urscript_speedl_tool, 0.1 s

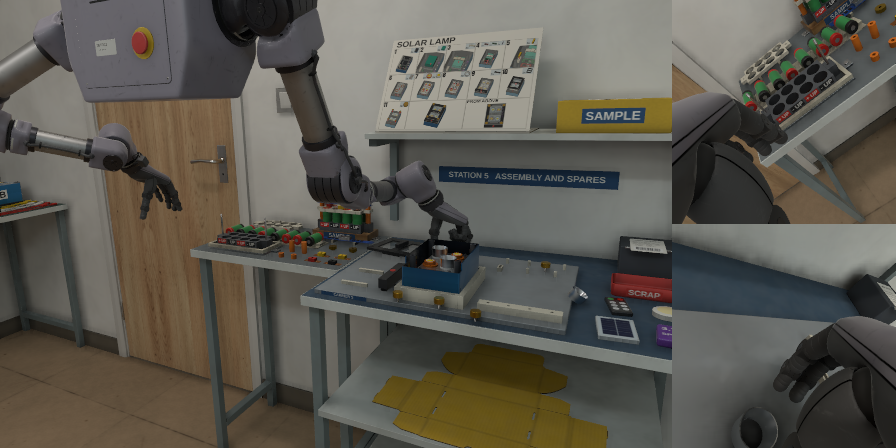R 285 385 1283, 0 100 0, 96 0 29, 49, tips 15 15 124, 23 78 125, 5 78 125, -11 40 66, -27 38 59. L -486 273 1349, 0 100 0, -48 0 -88, 96, tips 15 12 123, 26 -105 124, 5 -106 125, -16 -106 122, -40 -102 103. Base. Camera 451, -1 23 97, 100 3 0

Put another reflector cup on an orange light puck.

speedl(in_tool([0.006, 0.005, 0.100, 0.00, 0.00, 0.00]), a=5) # right
rq_move(126) # right
set_thumb([0.000, 0.000, 0.000]) # right
set_index([0.000, 0.000, 0.000]) # right
set_middle([0.000, 0.000, 0.000]) # right
set_ring([0.000, 0.000, 0.000]) # right
set_little([0.000, 0.000, 0.000]) # right
speedl(in_tool([0.000, 0.000, 0.000, 0.00, 0.00, 0.00]), a=5) # left
rq_move(0) # left
set_thumb([0.000, 0.000, 0.000]) # left
set_index([0.000, 0.000, 0.000]) # left
set_middle([0.000, 0.000, 0.000]) # left
set_ring([0.000, 0.000, 0.000]) # left
set_little([0.000, 0.000, 0.000]) # left
set_base([0.000, 0.000, 0.00])
